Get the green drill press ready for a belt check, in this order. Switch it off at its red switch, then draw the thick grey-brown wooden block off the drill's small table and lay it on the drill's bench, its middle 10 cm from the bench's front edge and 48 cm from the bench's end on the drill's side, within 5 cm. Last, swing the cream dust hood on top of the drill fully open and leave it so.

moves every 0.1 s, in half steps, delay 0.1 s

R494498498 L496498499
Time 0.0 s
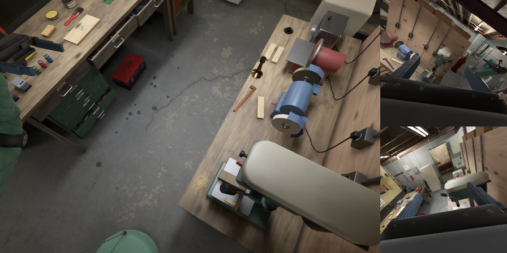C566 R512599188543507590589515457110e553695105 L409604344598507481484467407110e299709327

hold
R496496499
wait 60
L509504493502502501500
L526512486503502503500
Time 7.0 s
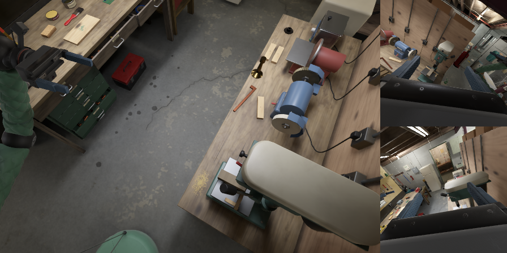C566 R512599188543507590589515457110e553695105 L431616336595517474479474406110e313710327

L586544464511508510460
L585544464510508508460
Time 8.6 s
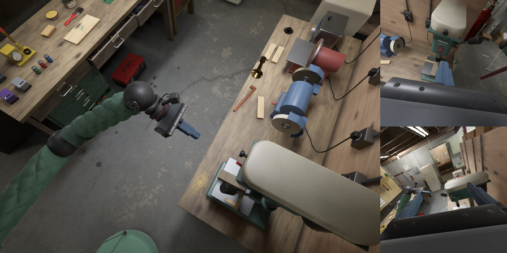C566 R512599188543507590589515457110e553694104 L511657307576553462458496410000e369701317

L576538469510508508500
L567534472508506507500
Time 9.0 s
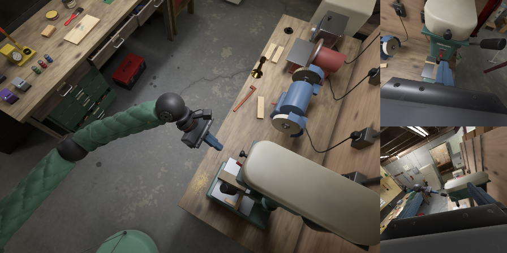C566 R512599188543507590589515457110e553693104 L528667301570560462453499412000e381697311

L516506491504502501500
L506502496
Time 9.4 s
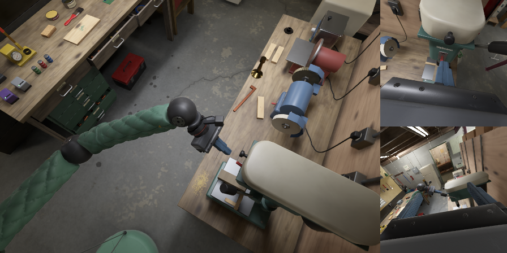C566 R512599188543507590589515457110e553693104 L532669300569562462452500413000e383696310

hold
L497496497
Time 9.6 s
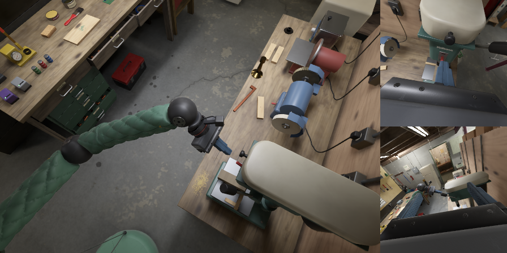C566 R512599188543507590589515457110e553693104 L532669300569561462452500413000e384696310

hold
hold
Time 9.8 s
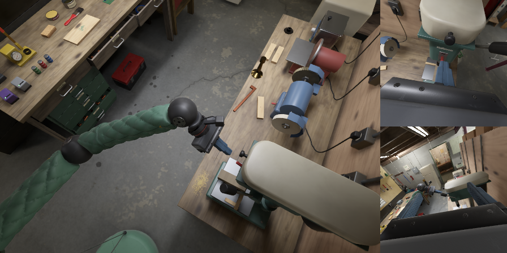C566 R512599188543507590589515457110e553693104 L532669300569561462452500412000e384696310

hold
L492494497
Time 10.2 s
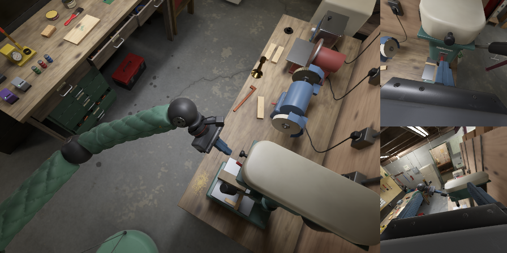C566 R512599188543507590589515457110e553693104 L532668299569561462452500412000e383696310

hold
hold
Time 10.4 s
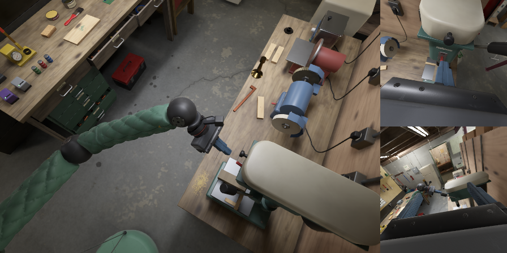C566 R512599188543507590589515457110e553693104 L532668299569561462452500412000e383696310

hold
L505506491
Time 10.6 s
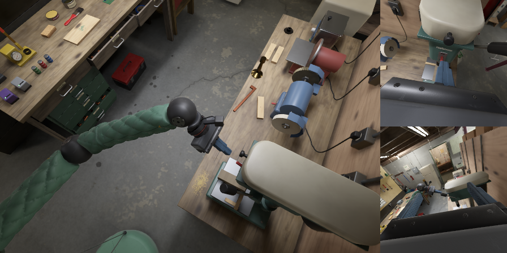C566 R512599188543507590589515457110e553693104 L532668299569561462452500412000e383696310

L518518485e535510478
L533530478
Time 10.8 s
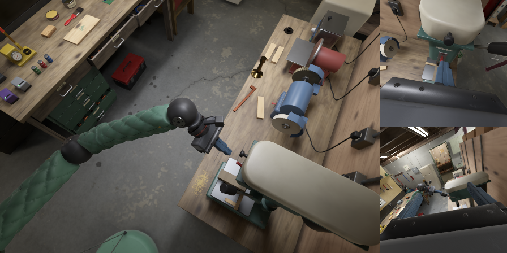C566 R512599188543507590589515457110e553693104 L533670298569561462452500412000e385697309

L543540474500500500500
L538546477
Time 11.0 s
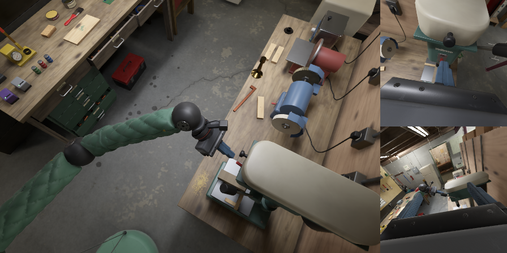C566 R512599188543507590589515457110e553694104 L538673296569561462452500412000e389699306

L523546483
L507542492500500500500
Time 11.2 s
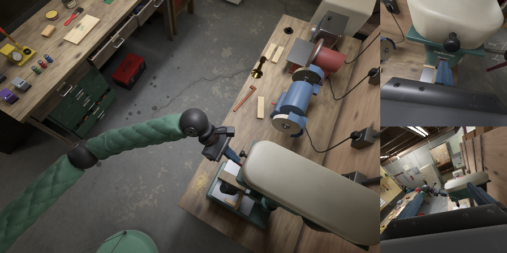C566 R513599188543507590589515457110e553693104 L542679294569562462452500413000e390701305

L497530497
L496520499
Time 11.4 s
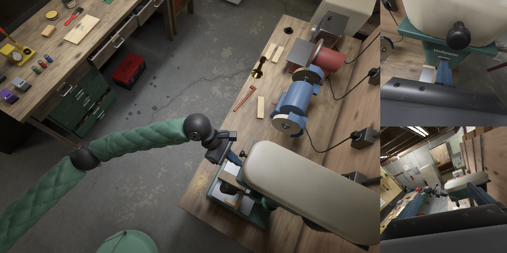C566 R512599188543507590589515457110e553693104 L543684294569562462451500413000e390703305

L496512499
hold
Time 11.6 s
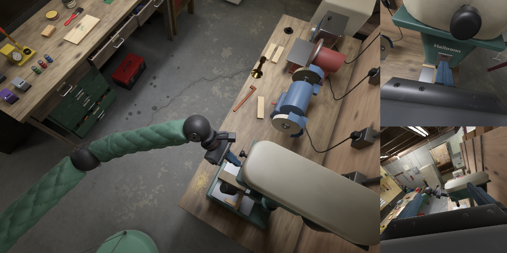C566 R512599188543507590589515457110e553693104 L542686294569562462451500413000e389704305

L499502497
hold
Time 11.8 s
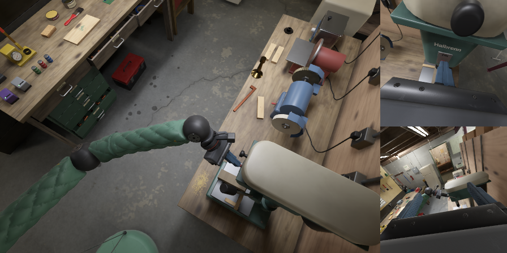C566 R512599188543507590589515457110e553694104 L542686294569561462451500413000e389704305

hold
L485502506
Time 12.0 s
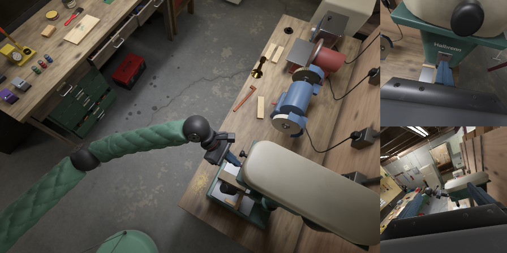C566 R512599188543507590589515457110e553694104 L542686294569561462451500413000e389705305

L468502514
L446502528
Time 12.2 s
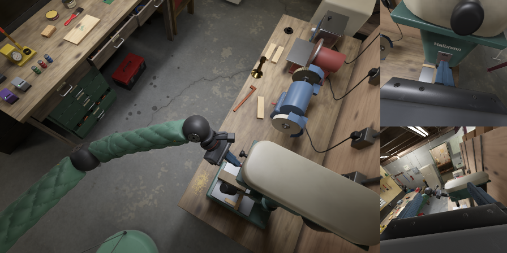C566 R512599188543507590589515457110e553694104 L541686294569562462451500413000e387706306

L431508533500500500540e462526519
L442542528499500497540e465550509
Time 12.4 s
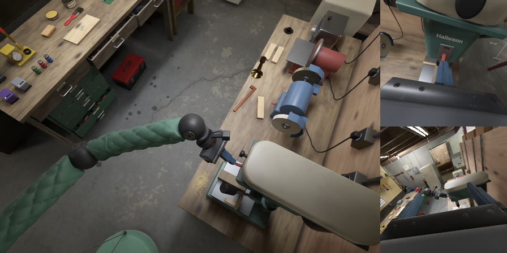C566 R512599188543507590589515457110e553693104 L533688299569562462452500412000e381708309

L463578515499500497540e476566496
L486600504499500497540
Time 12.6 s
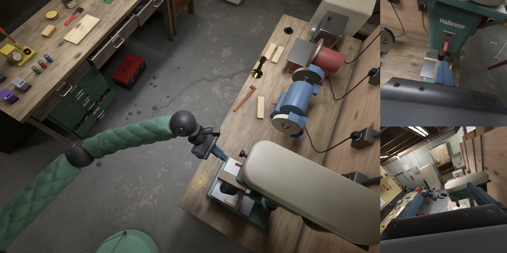C566 R512599188543507590589515457110e553693104 L530693301570561462452500412016e376716310

L499602497499500497540
R499498496 L502606494499500497539
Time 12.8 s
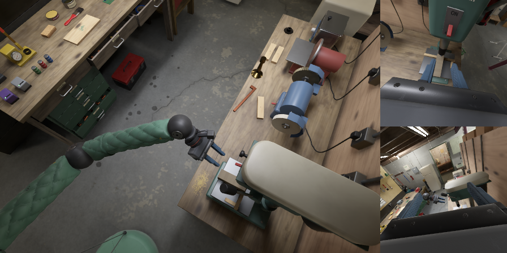C566 R512599188543507590589515457110e553694104 L529707301570560461452500412066e374723308

L500604494499500497500
L497604497498500495500
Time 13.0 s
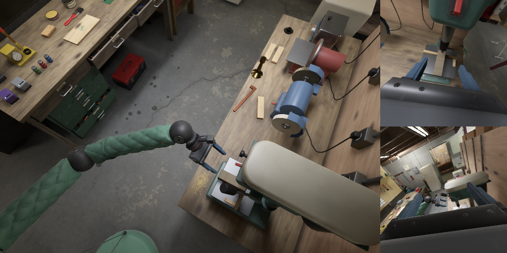C566 R513599188543507590589515457110e553694104 L530717300571559461452500412085e372730307

R492496499 L497600497
L497594497499500497500
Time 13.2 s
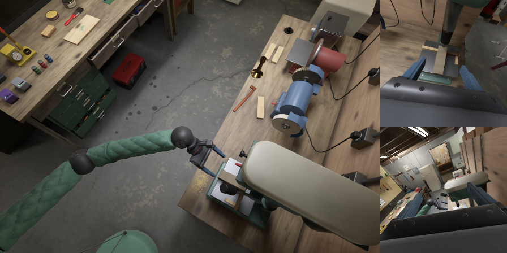C566 R512599188543507590589515457110e553693104 L530728300572557460452500412085e370737304

L499580497499500497500e506548470
L499562497
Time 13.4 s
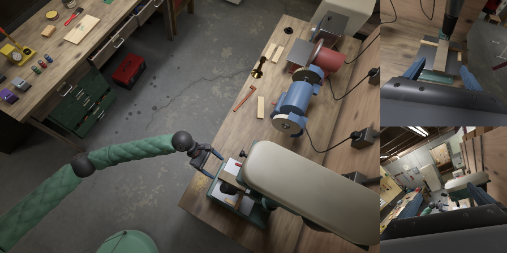C566 R512599188543507590589515457110e553694104 L530738300572557460452500412085e369742302

L499540496
L498520499
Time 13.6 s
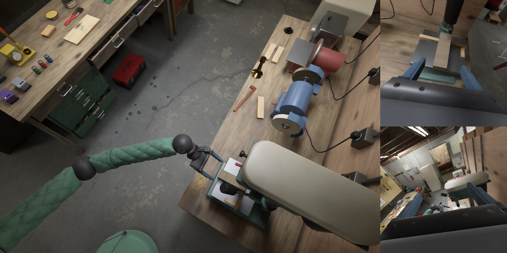C566 R512599188543507590589515457110e553694104 L530744300572556460451500413085e369745301

L496512499
L496502499
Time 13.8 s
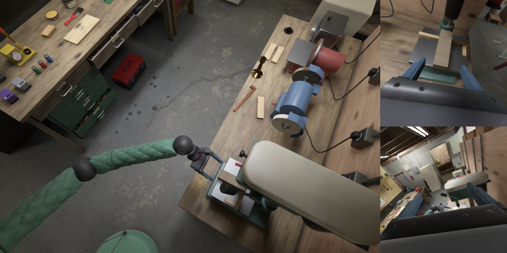C566 R512599188543507590589515457110e553694104 L530747300572556460452500413085e369746300

hold
hold
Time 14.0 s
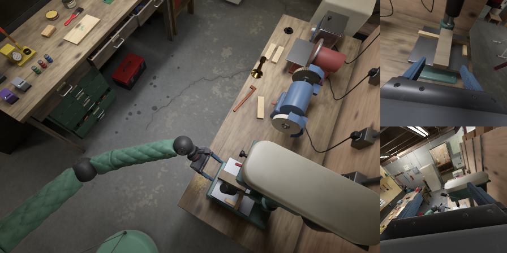C566 R512599188543507590589515457110e553694104 L530747300572556460452500412085e369746300

hold
hold
L506504494
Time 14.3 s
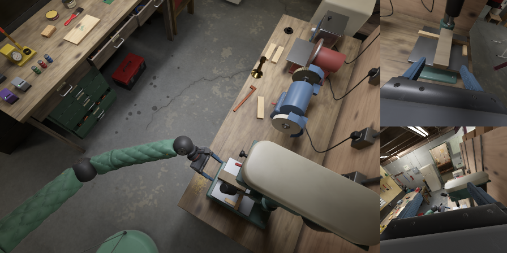C566 R512599188543507590589515457110e553694104 L530747300572556460452500412085e369746300

L520512486499500497488
L536522476
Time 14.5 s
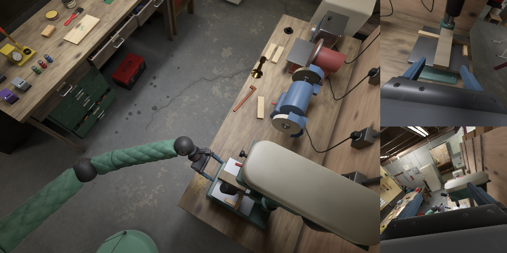C566 R512599188543507590589515457110e553694104 L533750298573556460451500413073e371747299

L548528472
L550530471
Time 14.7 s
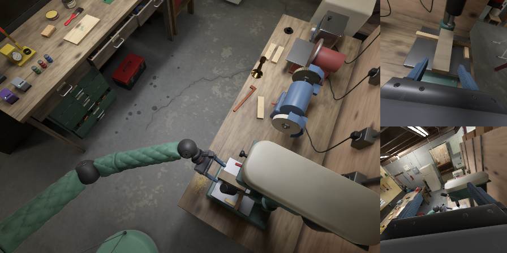C566 R512599188543507590589515457110e553694104 L538752296573556460451500413073e375747296

L548530470
L537522479500500500500
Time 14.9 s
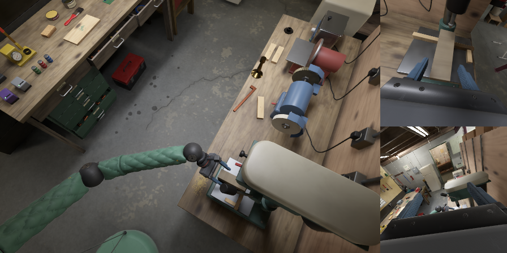C566 R512599188543507590589515457110e553694104 L543756293573556459451500413073e380747293

L525516483
L512508489
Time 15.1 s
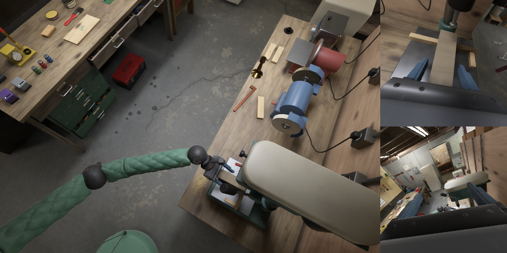C566 R512599188543507590589515457110e553693104 L547758291572556459451500413073e383747291

L505504493
hold
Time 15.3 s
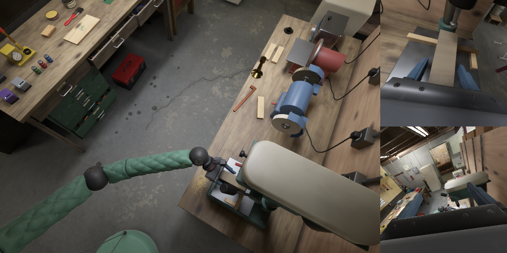C566 R512599188543507590589515457110e553693104 L548759291572556459451500413073e384747290

L499496497
L498496499500500500460
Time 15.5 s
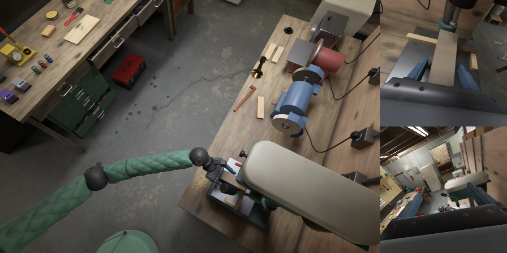C566 R512599188543507590589515457110e553693104 L548759290572556459451500413073e384747290

L498496499500500500460
L496496499500500500460
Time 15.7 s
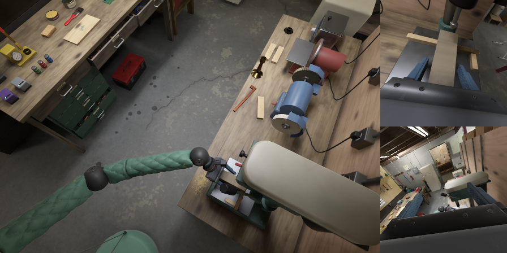C566 R512599188543507590589515457110e553693104 L548759290572556459451499413050e384746290

L496494499500500500460
L496494499500500500490
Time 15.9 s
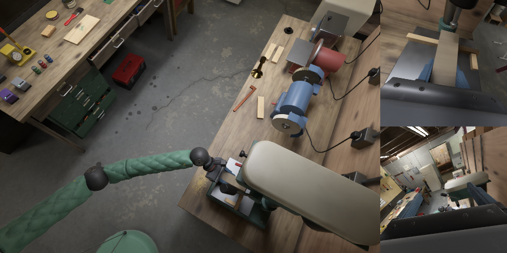C566 R512599188543507590589515457110e553693104 L548759290572556459451499413045e384747290

L496494499501500498490
L496496499501500498490
L496496499
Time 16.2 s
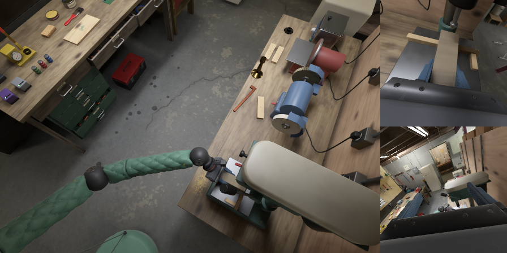C566 R512599188543507590589515457110e553693104 L548759290573555459451500413045e384747290

hold
L497494497500500500500
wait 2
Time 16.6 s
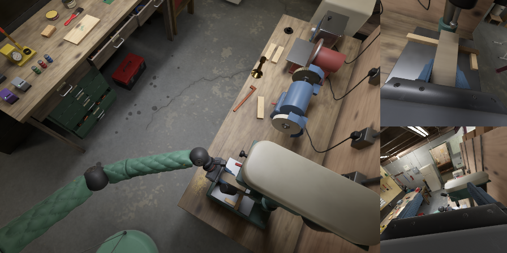C566 R512599188543507590589515457110e553693104 L548759290572556459451500413045e384747290

hold
L485486506
L472478514
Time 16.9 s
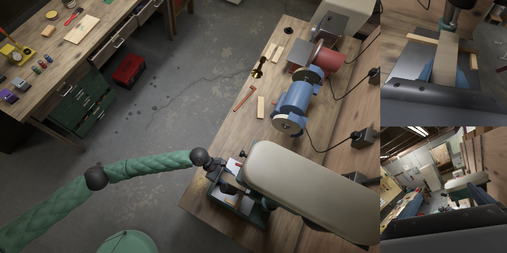C566 R512599188543507590589515457110e553693104 L548759290572556459451500413045e383747291

L451476525e476504513
L434478537e462508519
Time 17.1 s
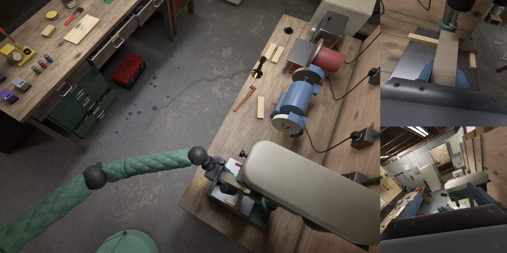C566 R512599188543507590589515457110e553693104 L544757293572556459451500413045e379747293

L423480552500496500500e450506527
L428480562499490502500e450502527
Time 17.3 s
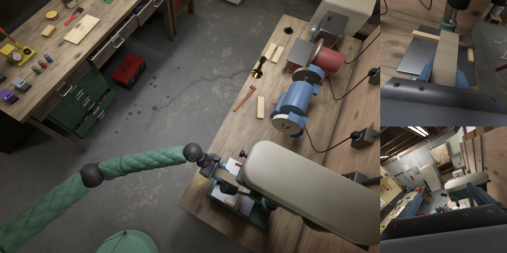C566 R512599188543507590589515457110e553693104 L537755297573556460452500412045e372748297

L461488571499480504500
L500496574501470504500
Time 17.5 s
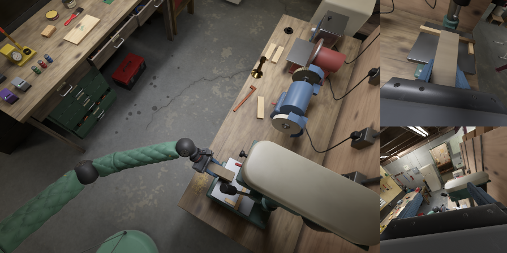C566 R512599188543507590589515457110e553694104 L530753305574556464456499410045e367748300

L527502570502466505500
L536504567502464505500
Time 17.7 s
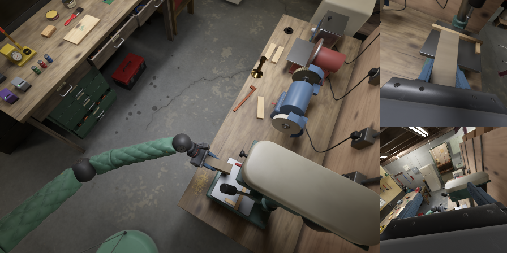C566 R512599188543507590589515457110e553694104 L531754313577558473467499406045e368745301

L539504566501462504500
L537502566501462504500
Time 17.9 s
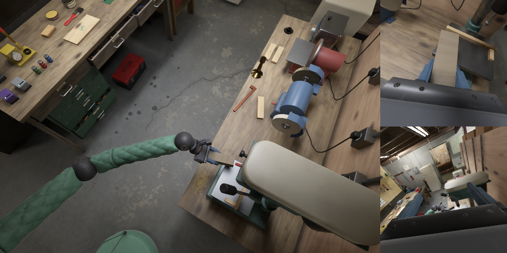C566 R513599188543507590589515457110e553694104 L536755320578560483480498402045e371743301

L536502567502462505500
L534508567502464507500
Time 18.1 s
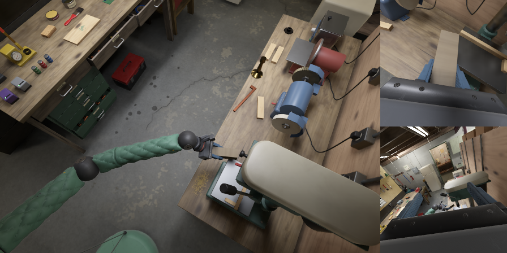C566 R512599188543507590589515457110e553694104 L540756328579561494494498400045e375739300

L534526567500464506500
L536544567502464505500
